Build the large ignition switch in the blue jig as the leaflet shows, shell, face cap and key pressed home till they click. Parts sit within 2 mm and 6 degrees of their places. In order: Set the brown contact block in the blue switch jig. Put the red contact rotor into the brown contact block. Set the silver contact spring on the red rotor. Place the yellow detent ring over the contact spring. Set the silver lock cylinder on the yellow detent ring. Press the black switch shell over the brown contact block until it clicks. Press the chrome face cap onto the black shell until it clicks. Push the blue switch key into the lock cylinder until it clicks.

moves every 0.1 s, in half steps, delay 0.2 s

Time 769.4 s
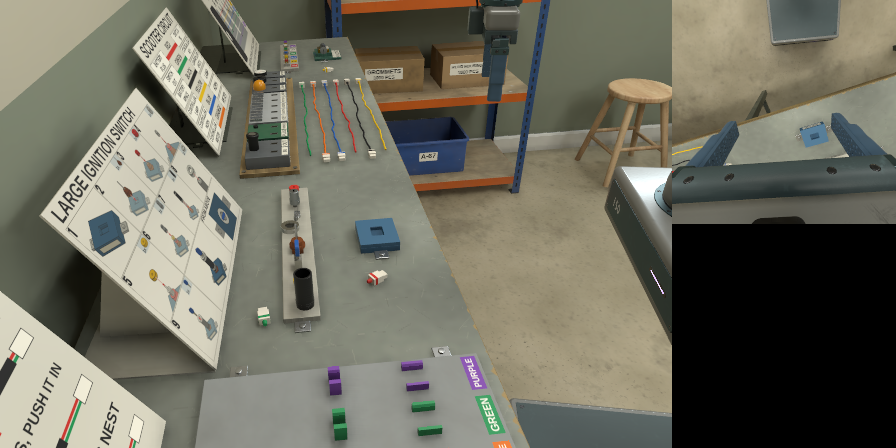C533 R559579468500600499484499401110e623475428

hold
B505500500
B518500500
B535500500
B546500500
B548500500
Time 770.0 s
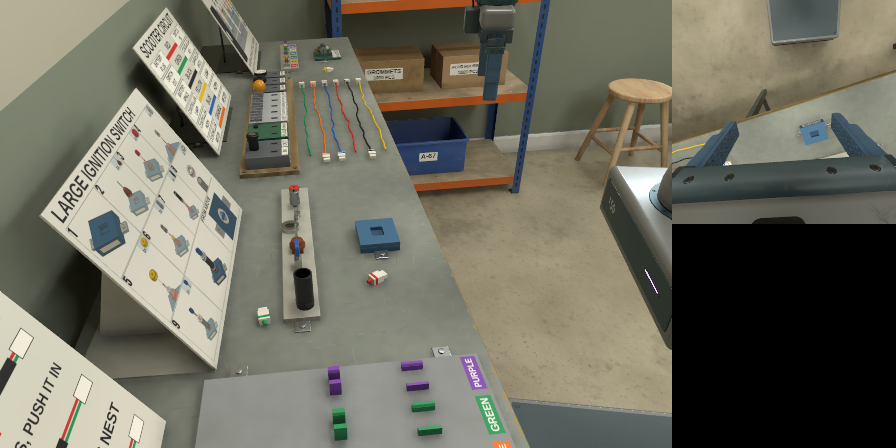C533 R554578469500600499484499401110e617475429

B539500500
B523500500
hold
hold
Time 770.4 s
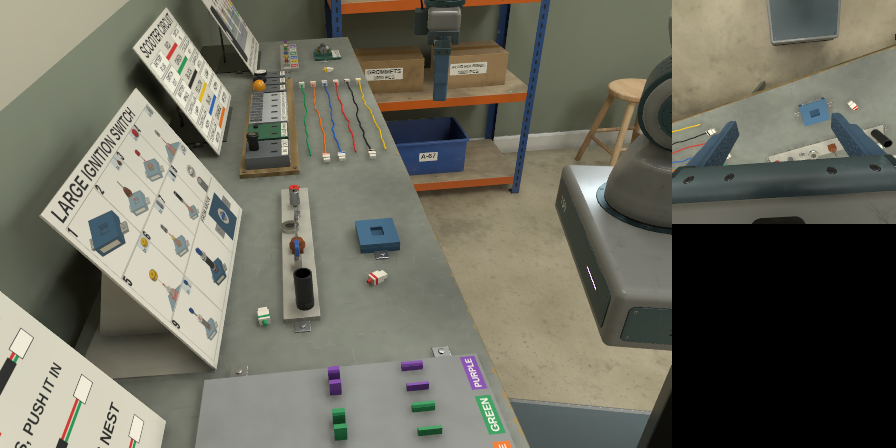C533 R537579472501600499484499401110e601475432

hold
hold
hold
hold
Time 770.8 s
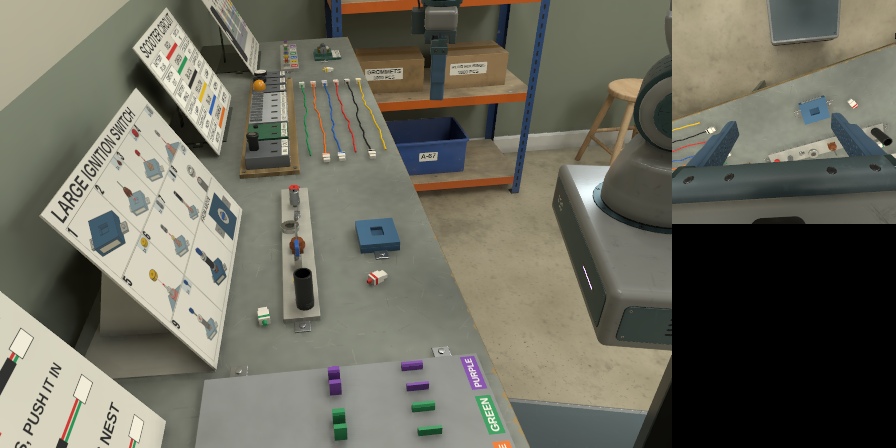C533 R538579472500600499484499401110e601475432

R483508494500486500500
R464518486500470500500
R452524482500460500500
R449524481500460500460
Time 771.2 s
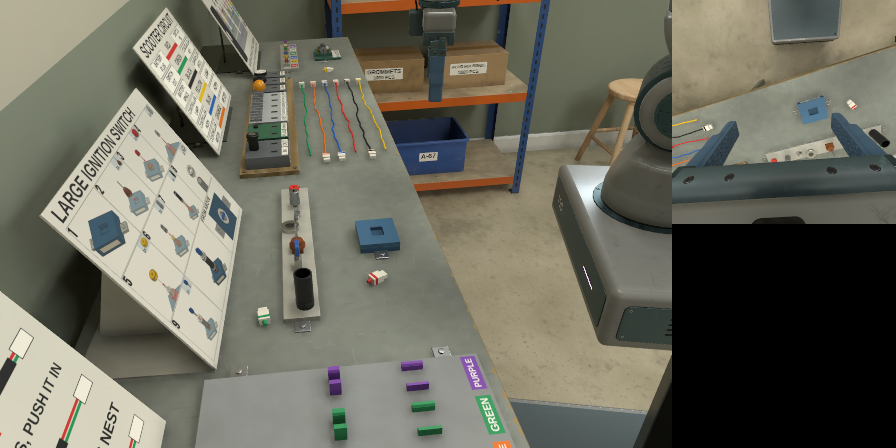C533 R536580471500600499490499400110e600475432

R451524480500460500460
R451524480500460500460
R452524482501460502470
R452524482501460502500
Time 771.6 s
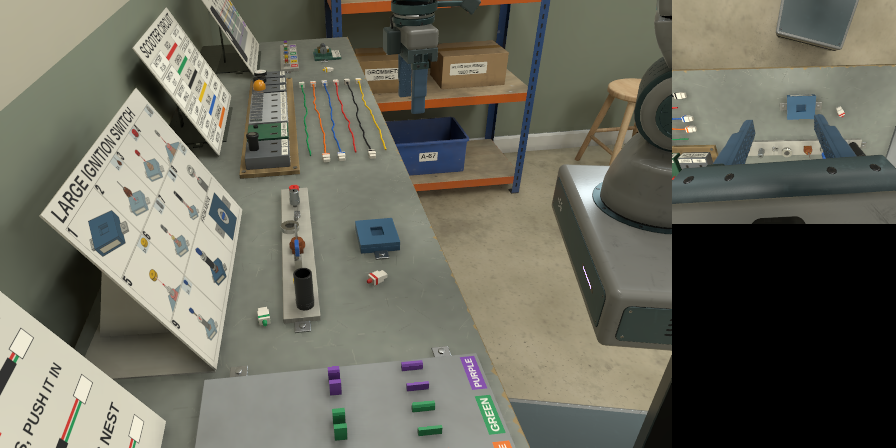C533 R524585466501600499522499403059e590477436

R450524483500460500500
R450526483500460500500
R451526480500460500500
R452524482501460502500
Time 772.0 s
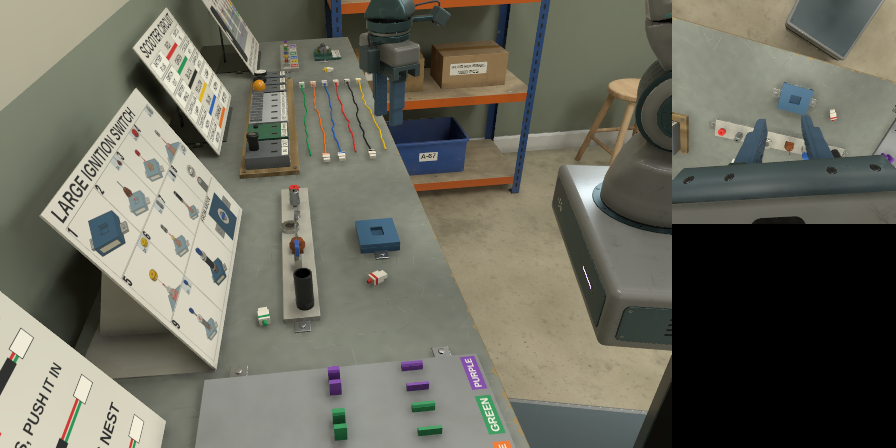C533 R514590463501600499549499413040e581480439

R452524482500460500500
R452524482500460500500
R451526480500460500500
R451526480501460502500
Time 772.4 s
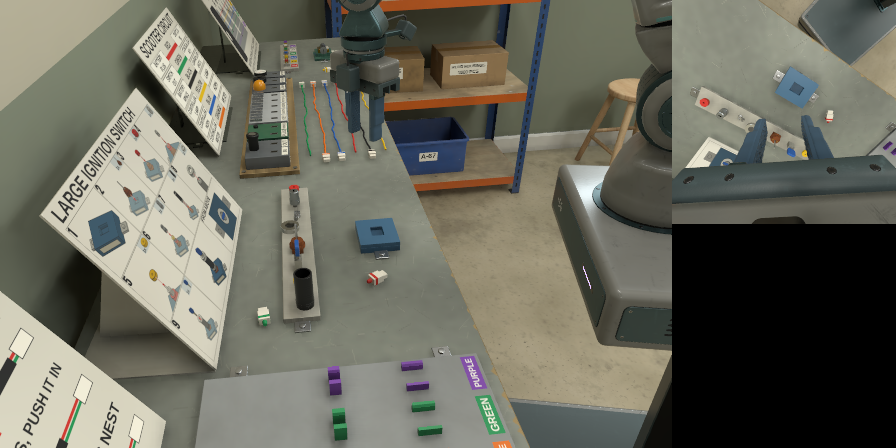C533 R506595459501600500569499427040e575483441

R452526482501460502500
R452524482500460500500
R452524482500460500500
R452526482500460500500
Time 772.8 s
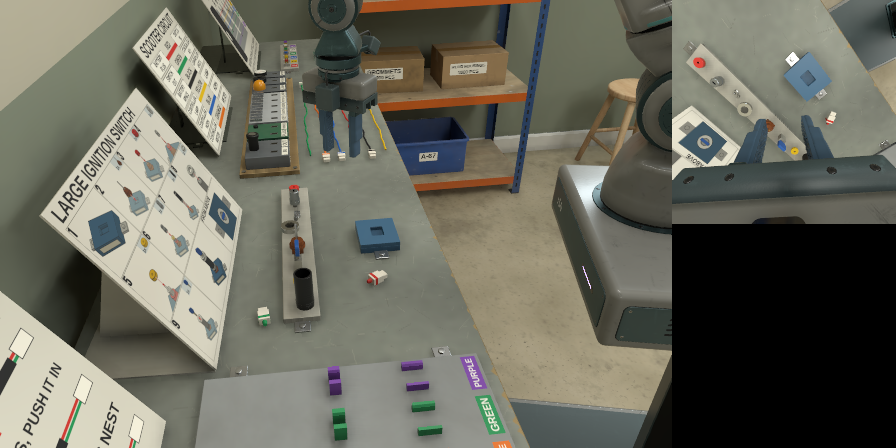C533 R496600455500600500586500450040e567488443

R452526482500460500500
R452526482501460502500
R452528482499460503500
R455528483500460500500
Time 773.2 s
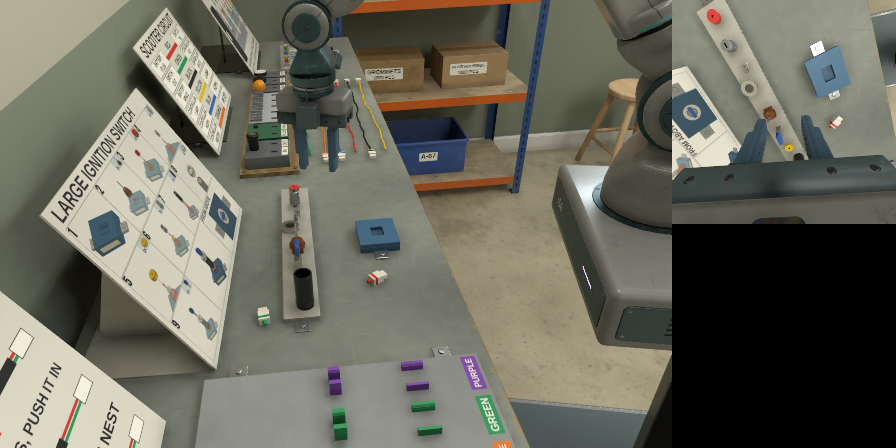C533 R486605452501600500597499476040e558494446

R460528487500464500500
R467524487500468500500
R482514492
R493506497501494502500
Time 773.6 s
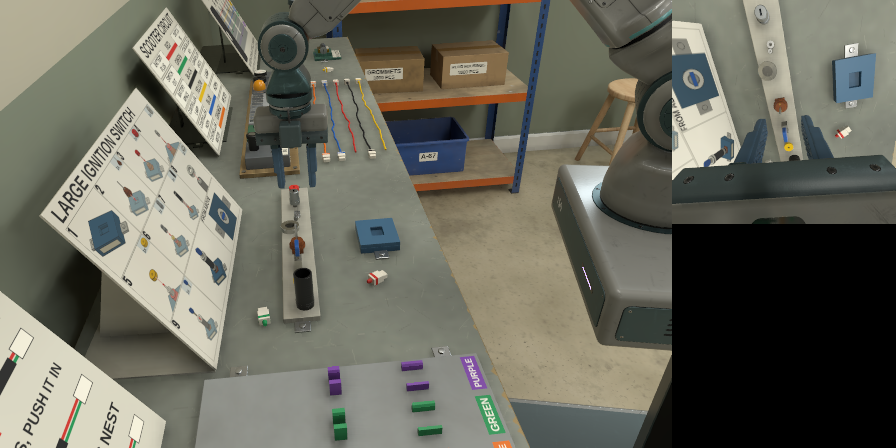C533 R477611448501600500600499505040e549502448

hold
hold
hold
R501522497
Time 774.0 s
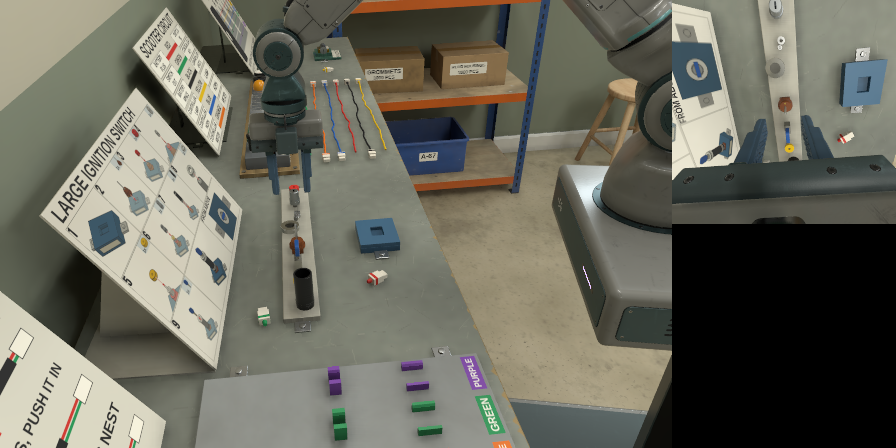C533 R476612447500600500600500508040e548503448

R500548493497500499500
R503576489
R501588490499498498500
R503588489
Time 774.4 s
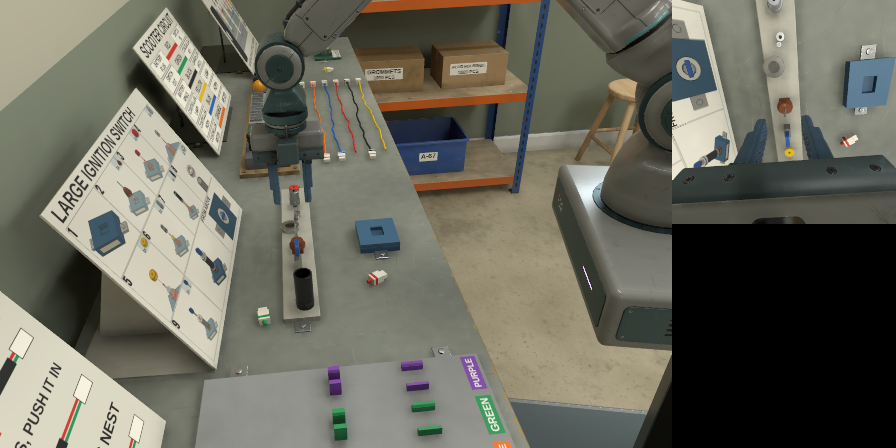C533 R476618447500600499600500508040e546505449

R501576490
R501554495
R501534497
R500516500
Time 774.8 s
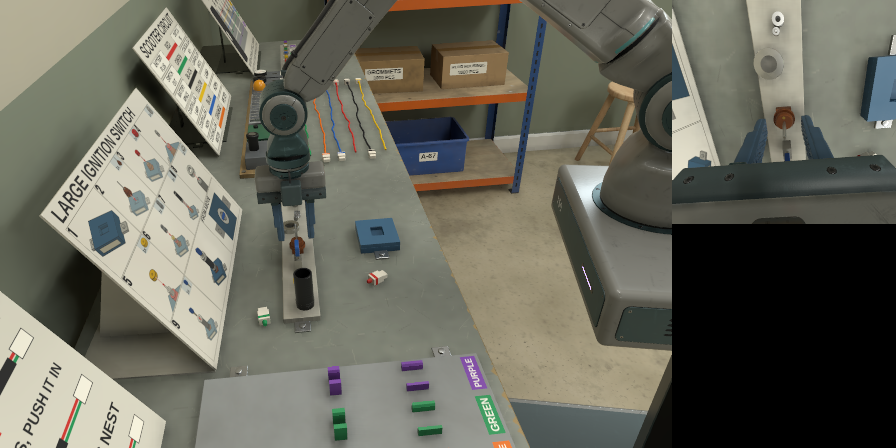C533 R477636445501600499600499509040e538515449

hold
hold
R500498500498500501460
hold
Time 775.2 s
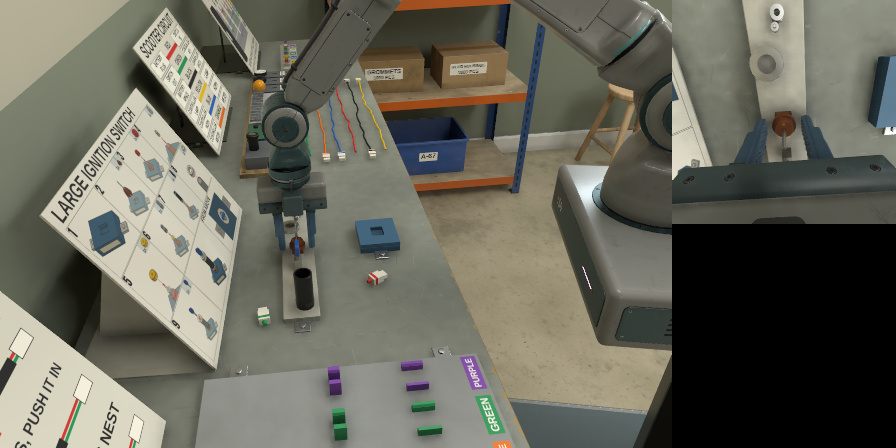C533 R477638445501600499600499509040e537516449

R500500500500500500500
hold
hold
hold
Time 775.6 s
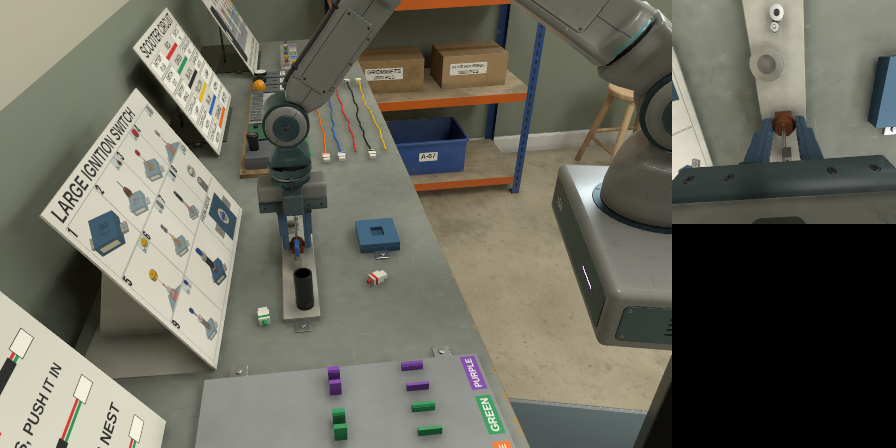C533 R477638444501600499600499509026e537516450

R510484501
R525470506
R555464514
R585474522
R604484526
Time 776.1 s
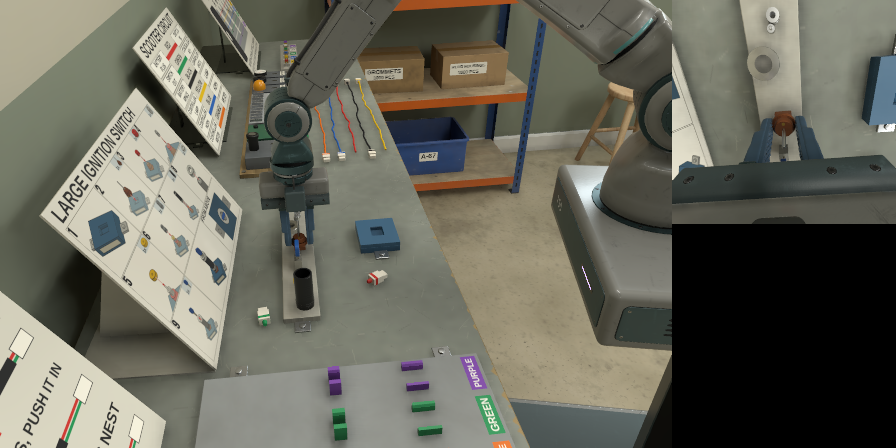C533 R479635445500600499600500509026e539513449

R607492527
R603500525
R593506524
R569512517
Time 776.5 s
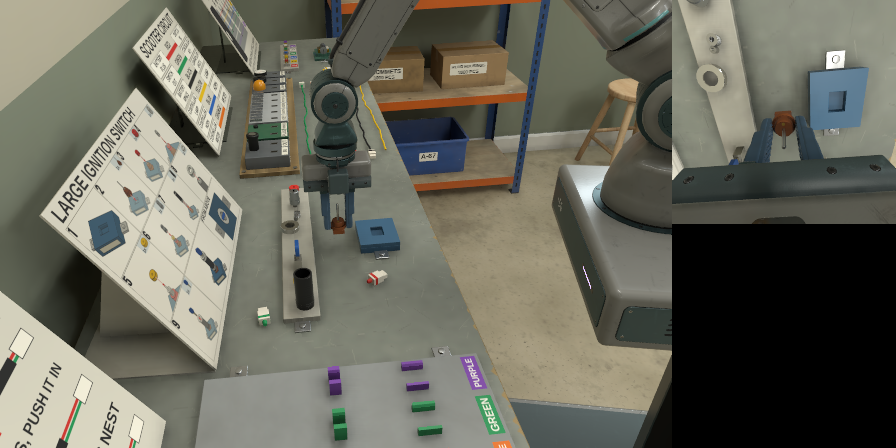C533 R498631450500600499600500509026e550502452

R538518510499502498500
R514514503
hold
R500500500
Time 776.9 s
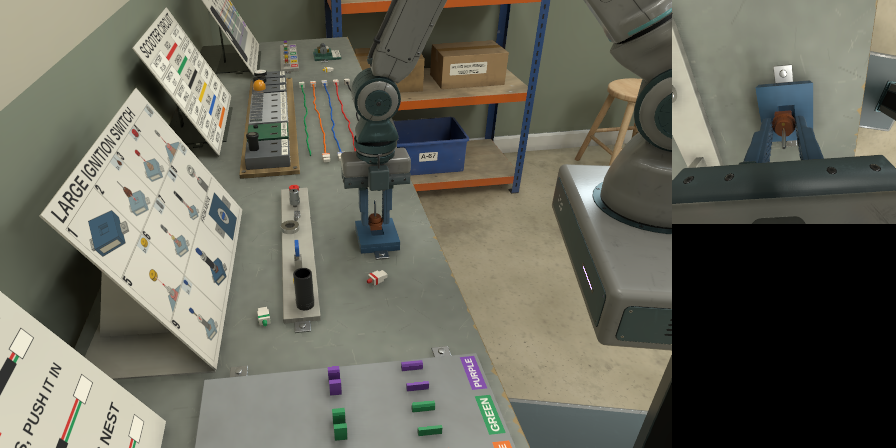C533 R512634454501600499600499508026e555499454

hold
hold
R500502500500498500500
R501504502500496500500
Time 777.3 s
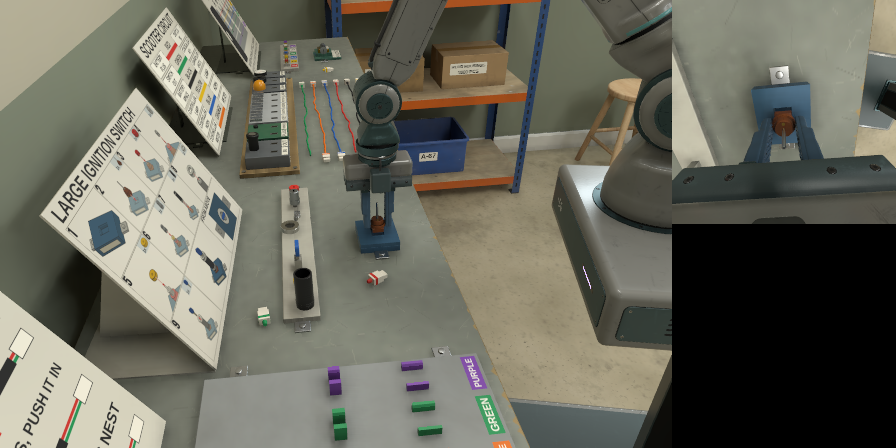C533 R512634454501600499600499508026e555499454

R501506502
R500508500
R500510500
R500512500
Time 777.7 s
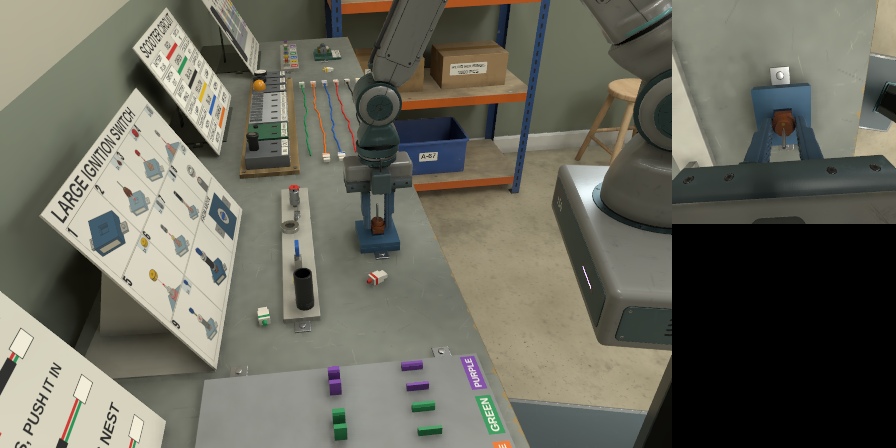C533 R512635454501600499600499510026e554500455

R500510500
hold
hold
hold
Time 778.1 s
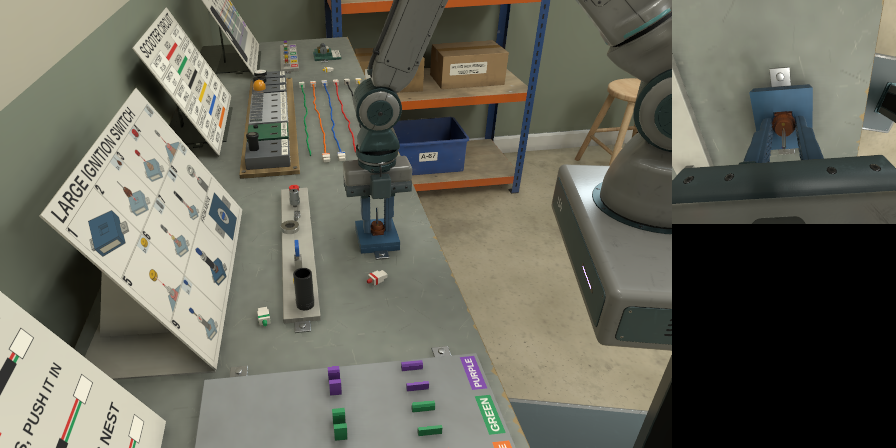C533 R512637454501600499600499510026e553501455

R500500500500500500512
hold
hold
hold
hold
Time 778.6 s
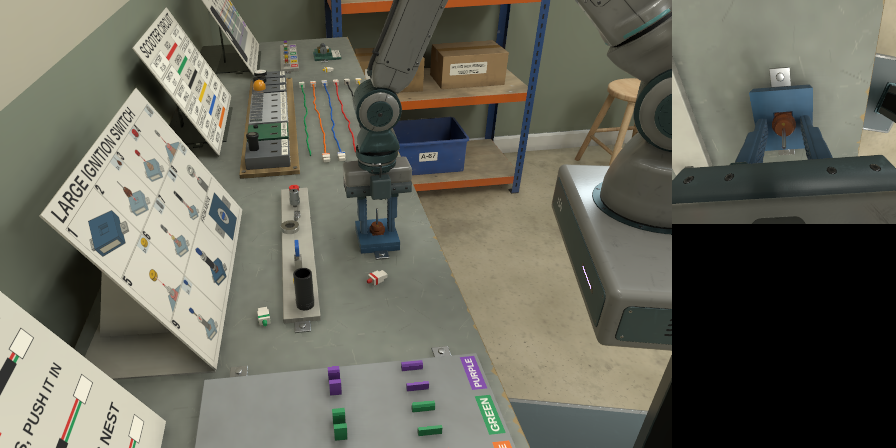C533 R512638454501600499600499510038e553501455

hold
R493478509
R482458520500500500495
R462450541
R444460559
R431474571
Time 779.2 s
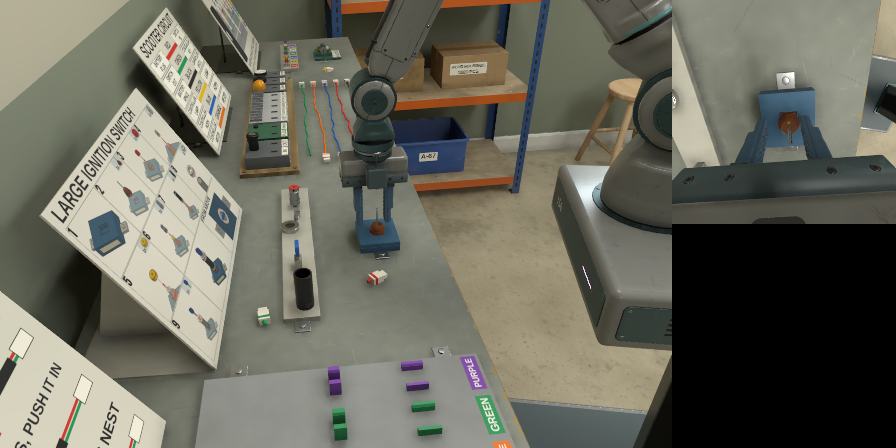C533 R509631458501600499600499510038e557499457

R428484575
R428492575
R427500576
R427506576501502502500
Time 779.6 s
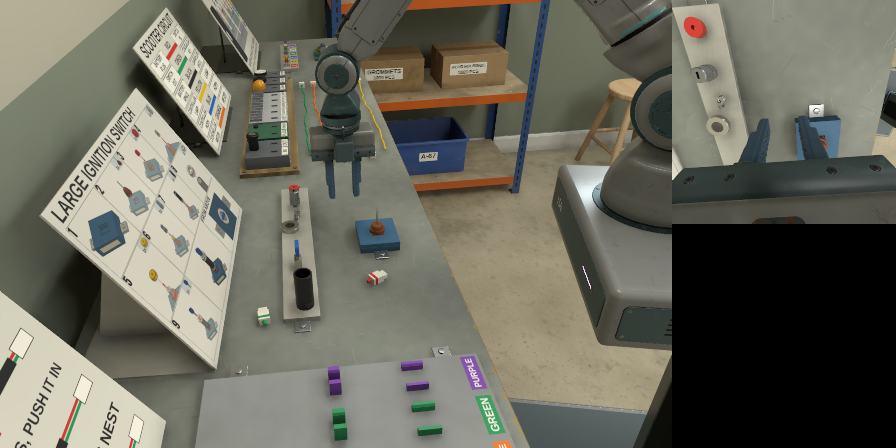C533 R494627472501600498599499510033e554505465

R428510575
R433516570
R438522565
R454524548
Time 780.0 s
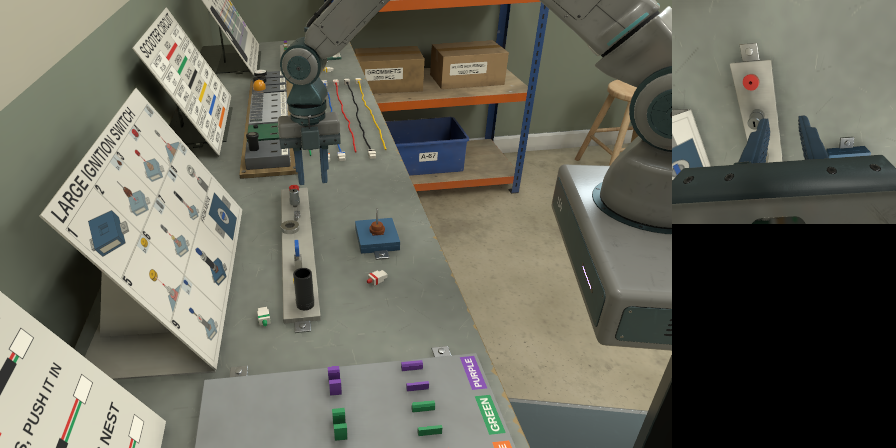C533 R479629487501600498600499509033e548518472

R471522529503500501500
R487514513
hold
hold
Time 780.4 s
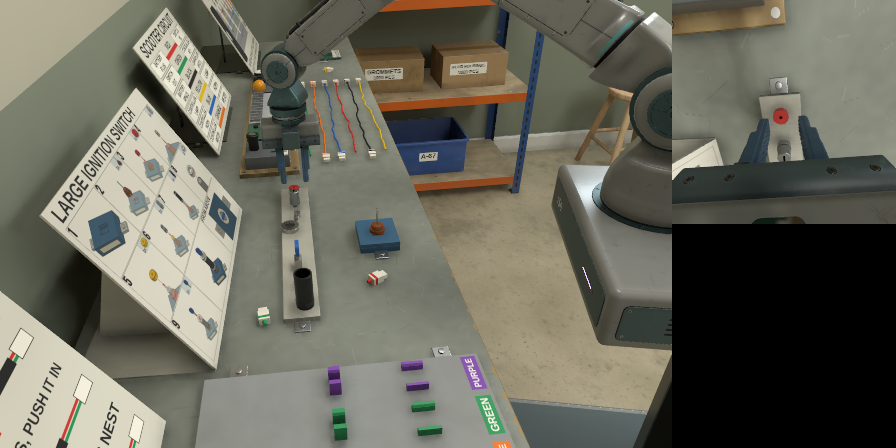C533 R472633494501600499600499509033e544526474

hold
R497512499
R497524499
R497528499
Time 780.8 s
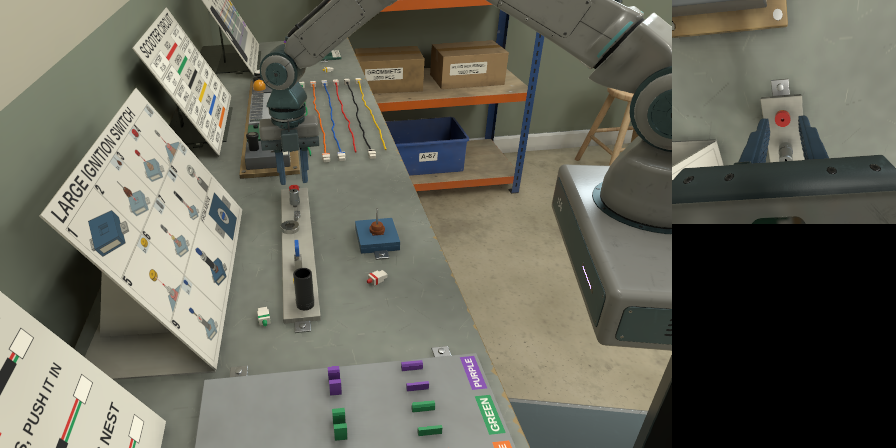C533 R472633494500600499600500509033e543527474

R497520499
R500510500
hold
hold
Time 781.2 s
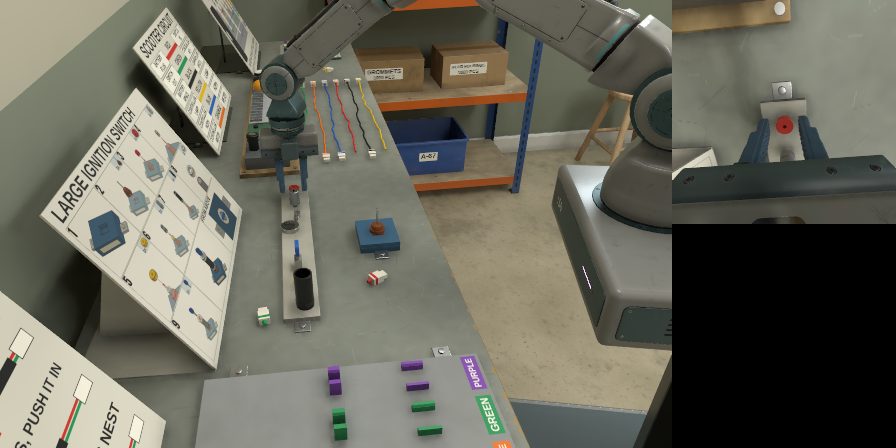C533 R471638494500600499600500509033e542530475

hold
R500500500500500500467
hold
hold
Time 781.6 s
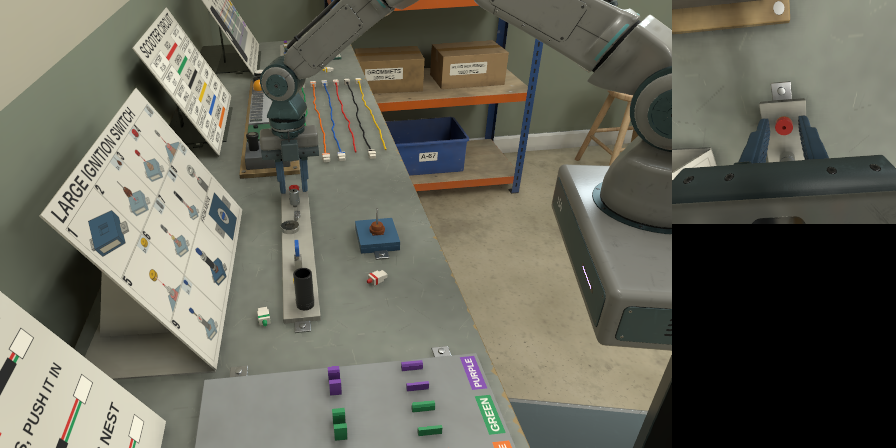C533 R472638494500600499600500509019e542530475

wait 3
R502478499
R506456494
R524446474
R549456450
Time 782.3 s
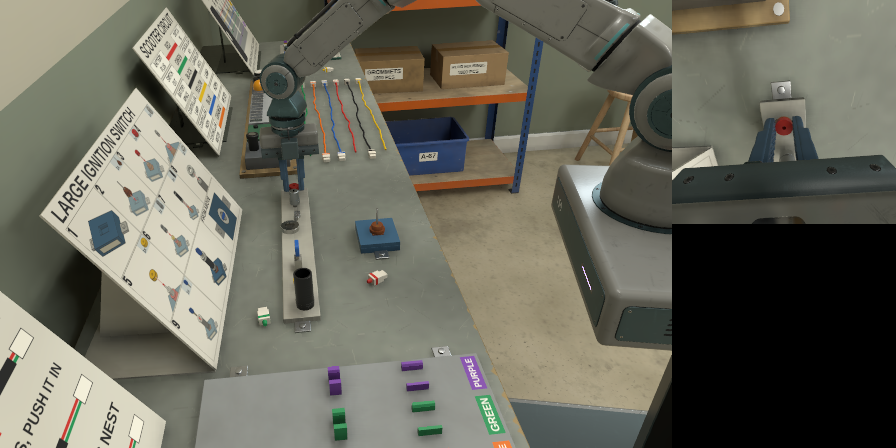C533 R472634494500600500600500509019e543527474

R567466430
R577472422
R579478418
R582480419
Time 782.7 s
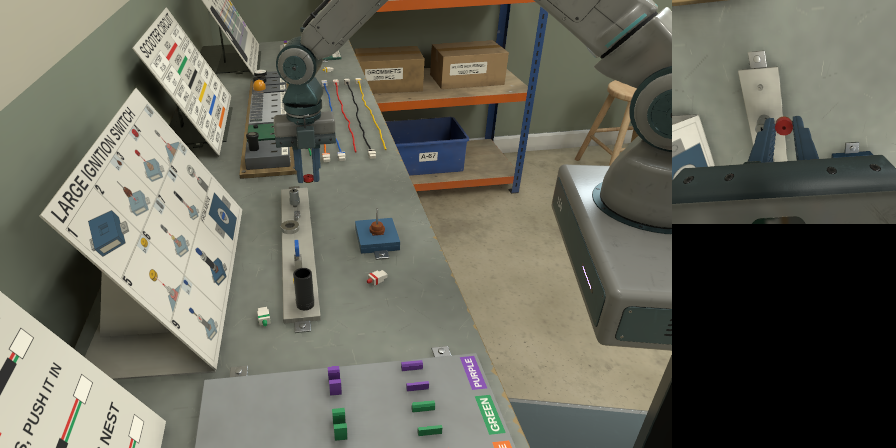C533 R484627482500600500600500509019e551511468

R583484416e539438451
R581486417497500499500e538444450
R577490422e533452454
R570496430e529462462
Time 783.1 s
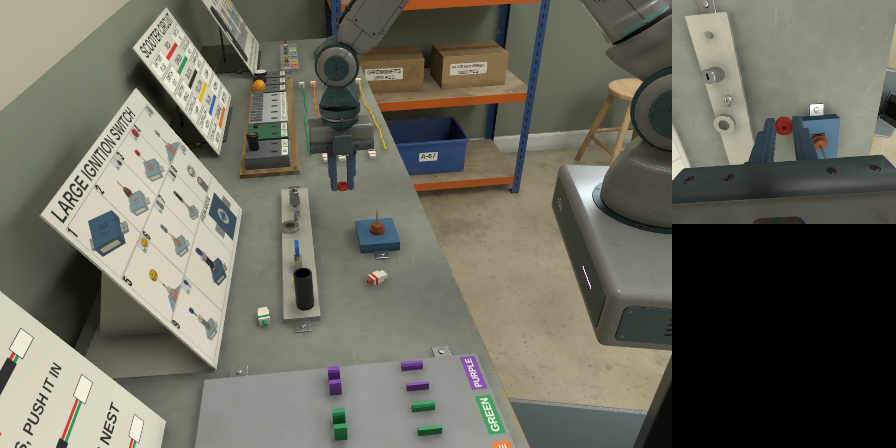C533 R501623465500600500600500509019e559498459

R549506450
R528512472
R508510490
hold
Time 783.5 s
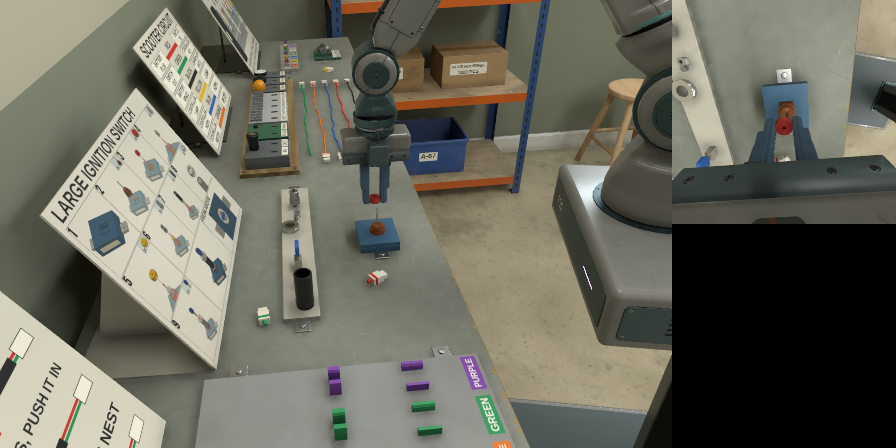C533 R512624455500600499600500509019e562493453

hold
R500500500
hold
R500502500
R500504500
R500508500
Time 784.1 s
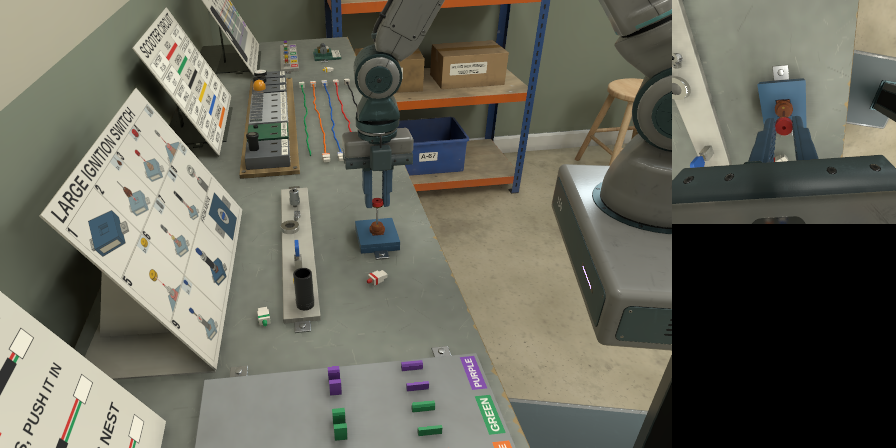C533 R512625454501600499600500509019e562493453

R501510502
R501510502
R500510500
R500510500
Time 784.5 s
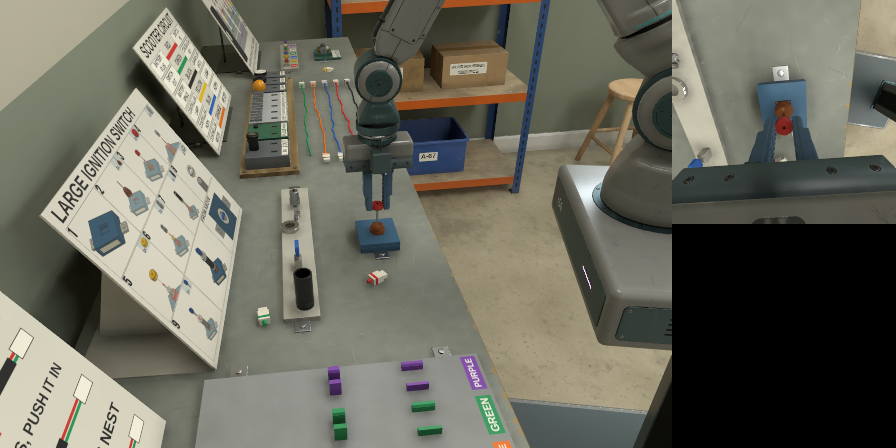C533 R512626455501600499600499509019e561494453

R500510500
R500510500
R500512500
R500512500
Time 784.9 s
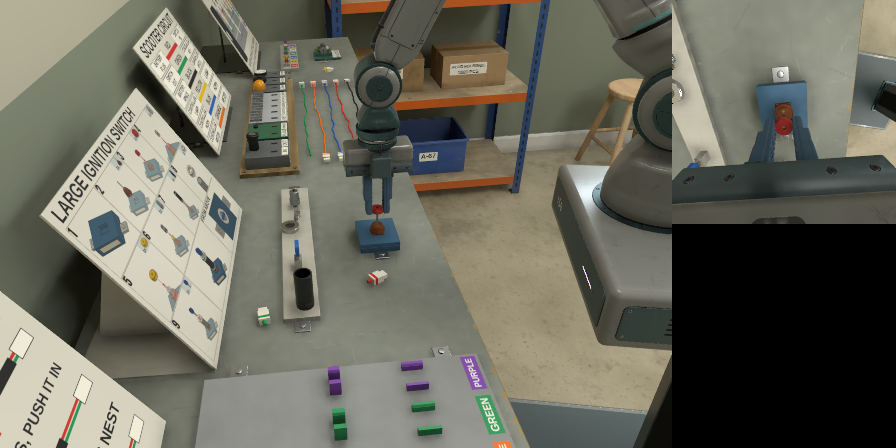C533 R512628455501600499600500509019e559495454

R500510500
R500510500
R500510500
R500510500
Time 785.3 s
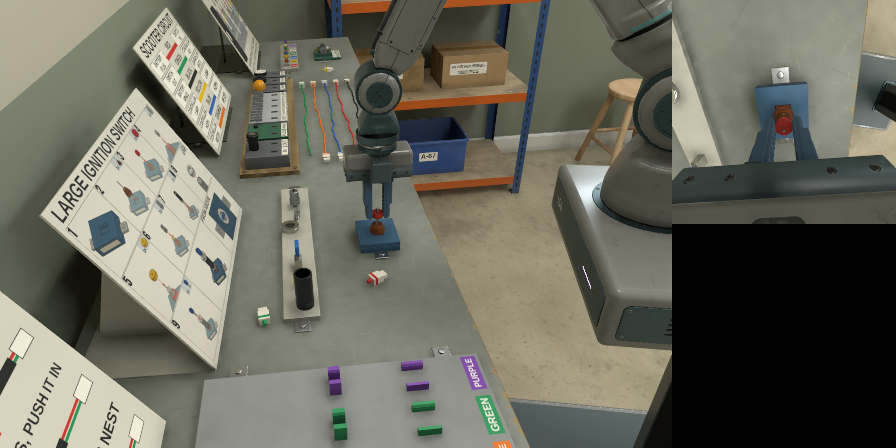C533 R512631455501600499600499509019e558497454

R500510500
R500510500
R500510500
R500508500
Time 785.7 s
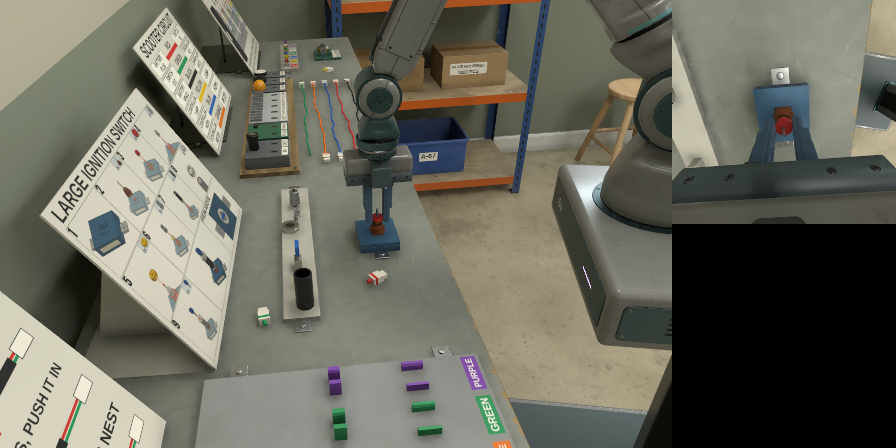C533 R512633454501600499600499509019e557498454

hold
R500502500
hold
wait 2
R500500500500500500512
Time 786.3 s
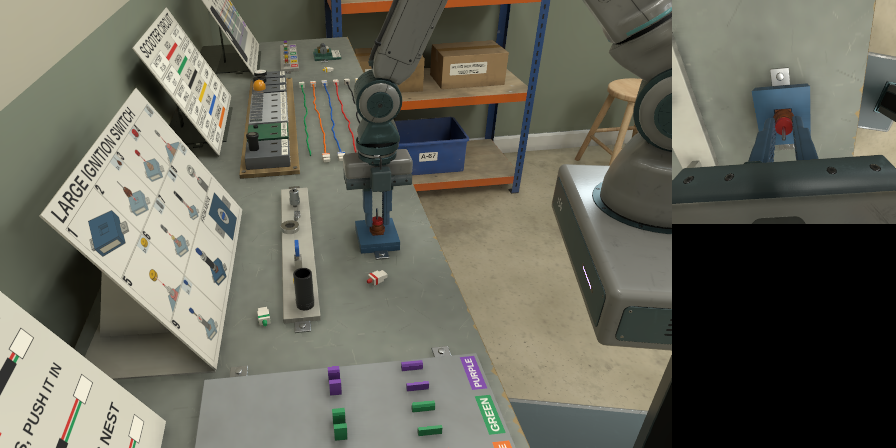C533 R512634454501600499600500509019e555499454

hold
hold
hold
hold
hold
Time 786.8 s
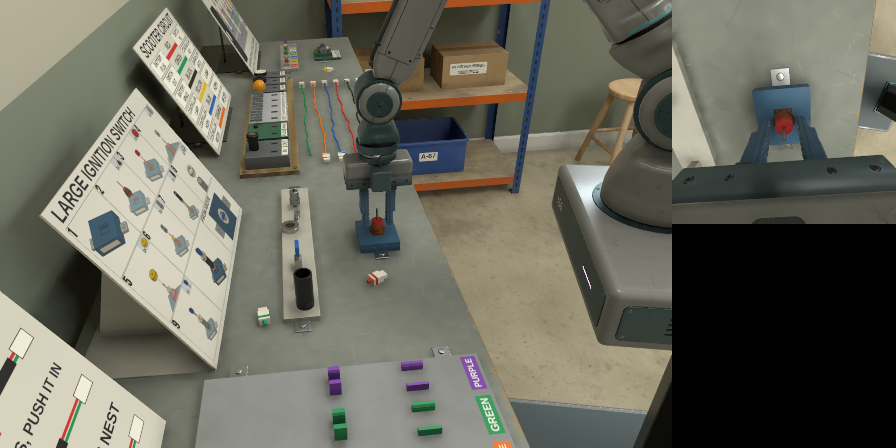C533 R512634454501600499600499509031e555499454

R500472500
R495446503500502500500
R474436515500506500500
R449450528500508500494
R422474542500510500500
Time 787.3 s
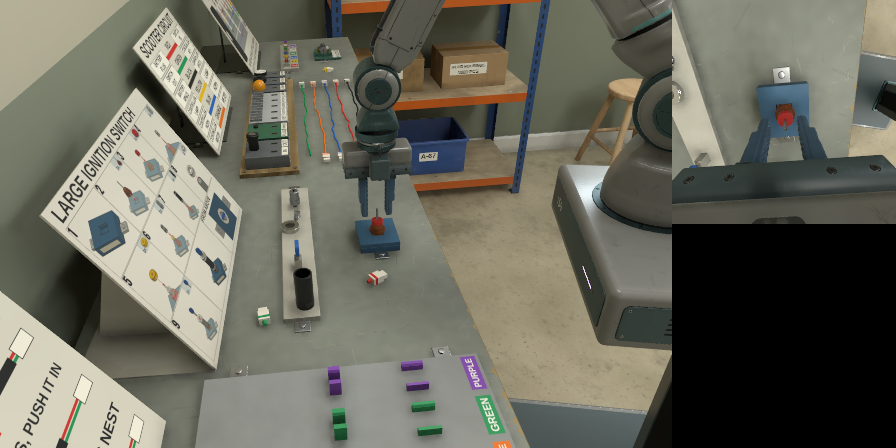C533 R510626455500600499600500507031e560495454

R409498547502510499500
R404518550502512499500
R404530550500512500500
R410540549500512500500
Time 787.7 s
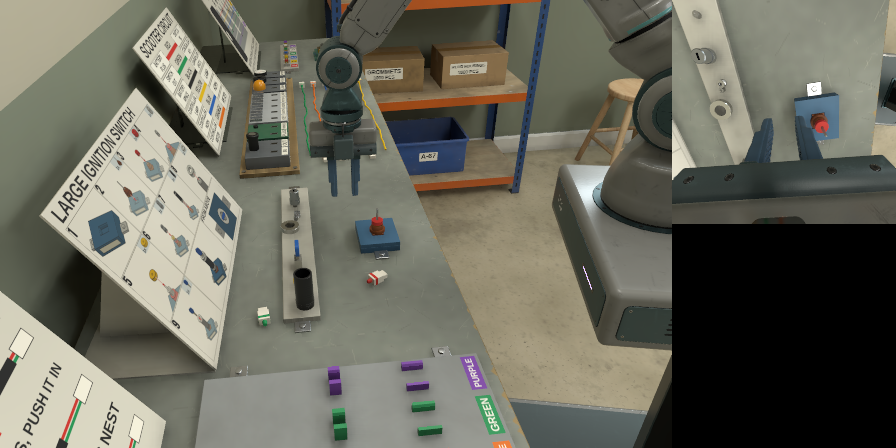C533 R496623463501600500600499501025e557499457

R421544543500510500500
R440542529501508502500
R464534517501506502500
R486520508
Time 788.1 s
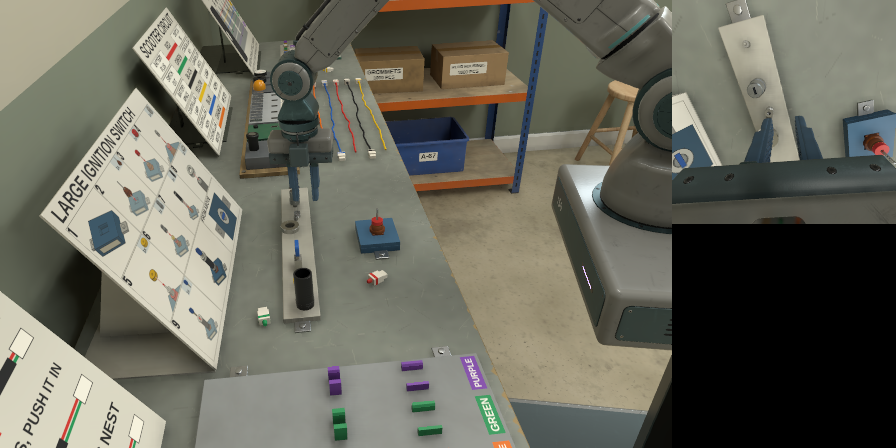C533 R478631472502600499600498493025e545513462

hold
hold
R500500500
hold
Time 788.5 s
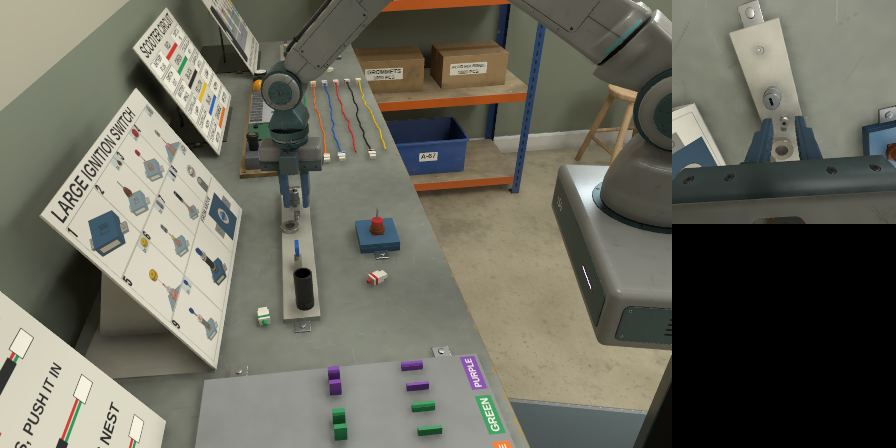C533 R475635473501600499600499492025e541519463

R500508500
R502520499
R502528499
R500524500
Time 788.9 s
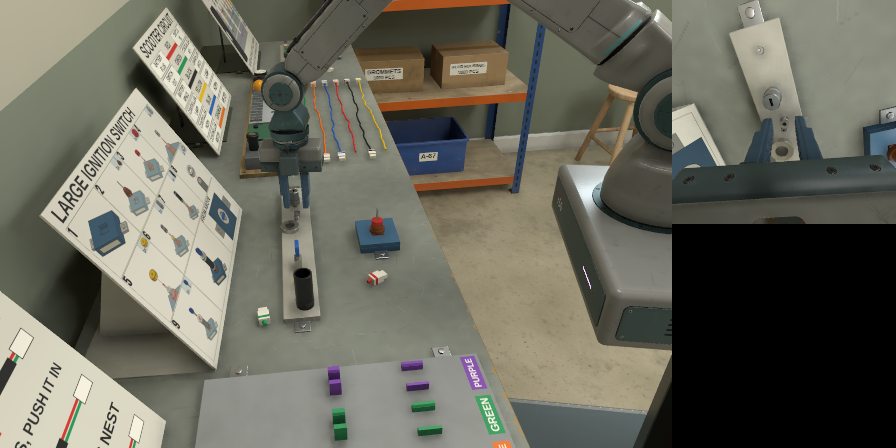C533 R475636473501600499600499492025e540520463

R500514500
hold
hold
R500500500500500500475
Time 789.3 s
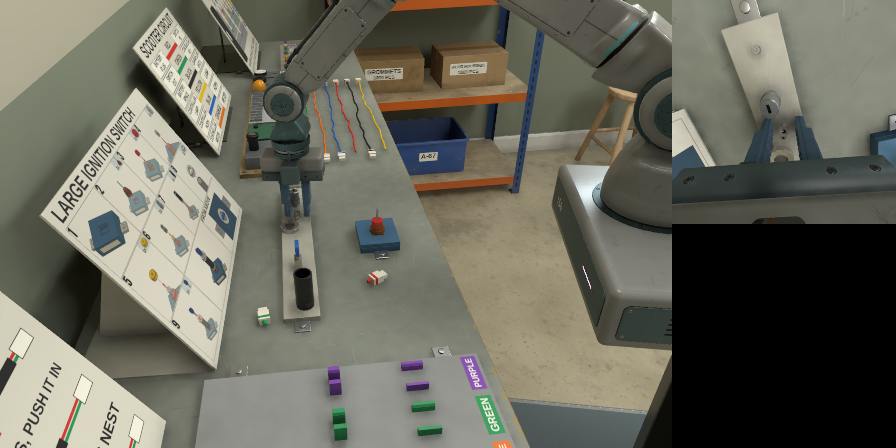C533 R475640473501600499600499492025e539522463

hold
hold
hold
hold
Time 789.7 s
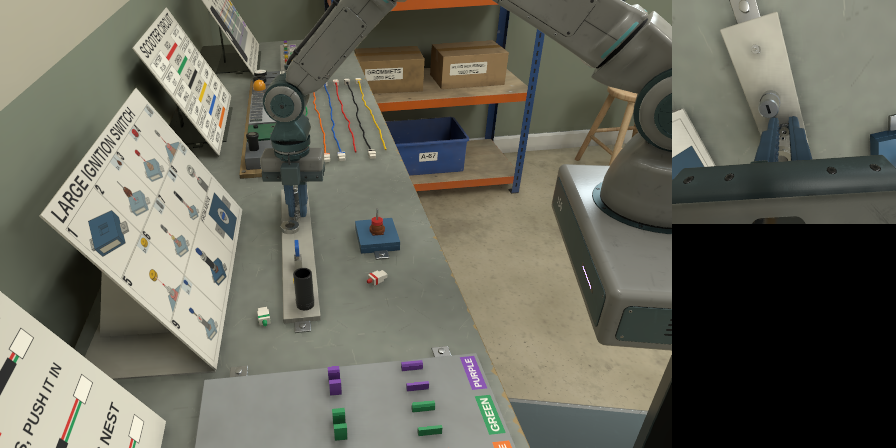C533 R475640473501600499600499492011e539522463

hold
R500478500
R505456497500498500500
R529444485500496500500
R555450472500492500500
R578458463500490500500
R590464456500488500500
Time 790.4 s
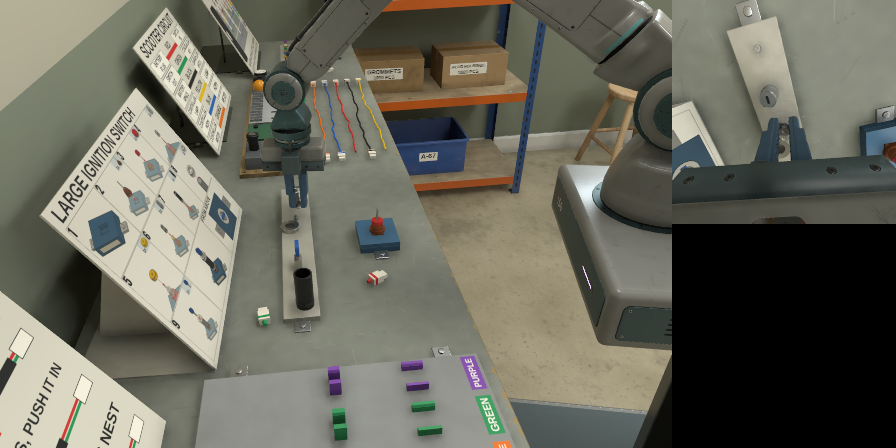C533 R479632471501600499600499493011e545513462

R595470453499486498500
R595476453499486498500
R592482455499488498500
R582490458499490498500
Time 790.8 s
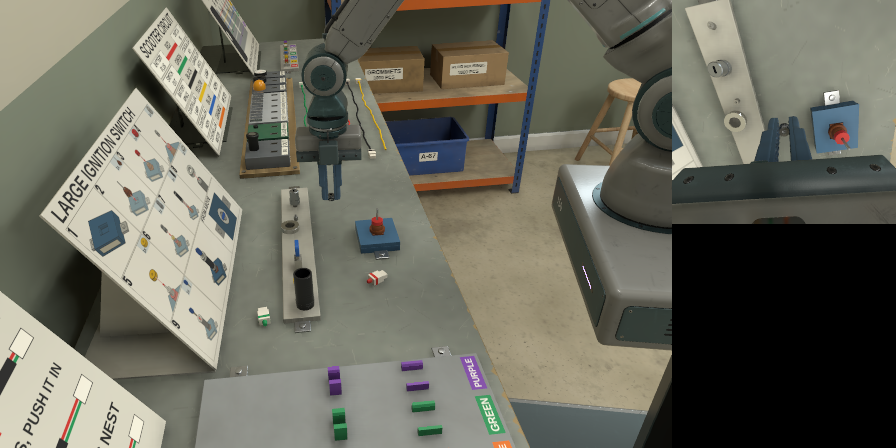C533 R494625464500600500600500501011e554502458

R557500471
R530510484497496499500
R511510496
hold
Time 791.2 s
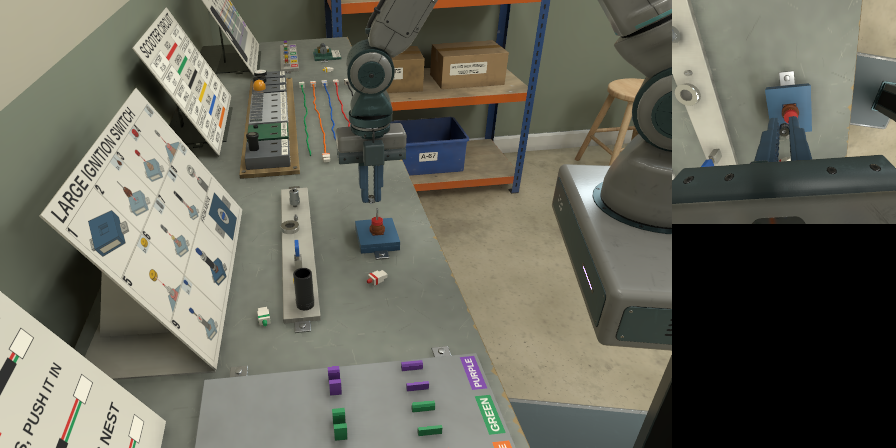C533 R511623456501600500600499508011e562494454

hold
hold
hold
R500502500
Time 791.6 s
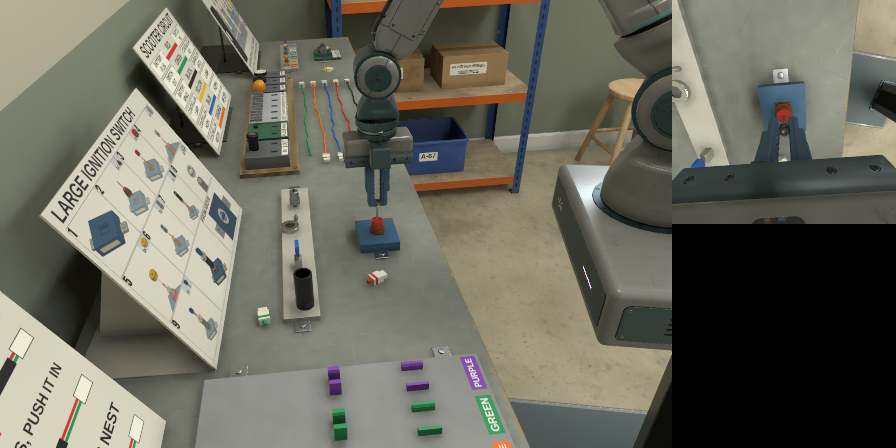C533 R512624456501600499600499509011e562494455

R499504498
R499508498503500501500
R500510500
R500510500
R500510500
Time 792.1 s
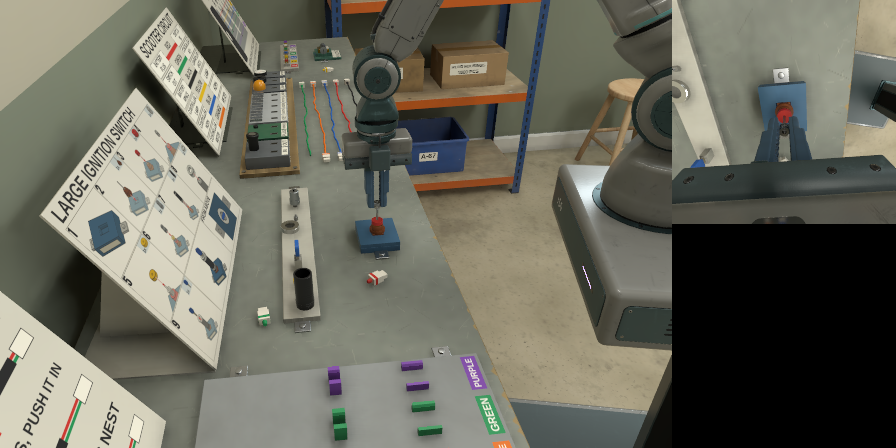C533 R512625455501600499600499509011e562494454

R500510500
R500510500
R500510500
R500510500
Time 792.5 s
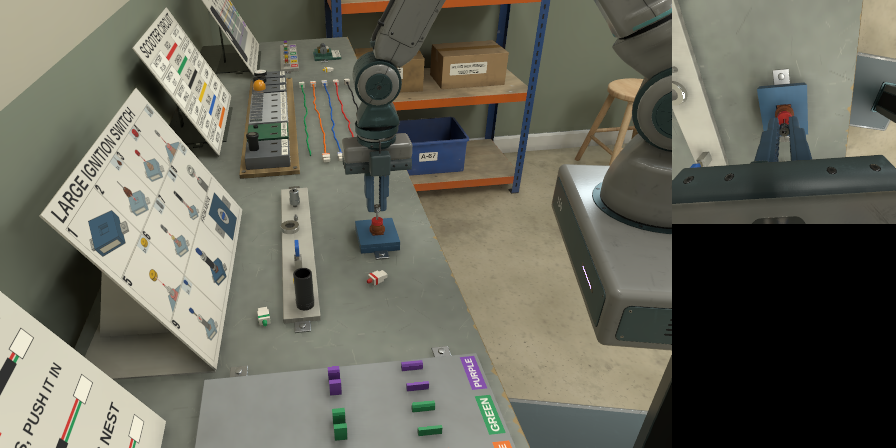C533 R512627455501600500600499509011e560495454

R500510500
R501510502
R501512502
R500512500
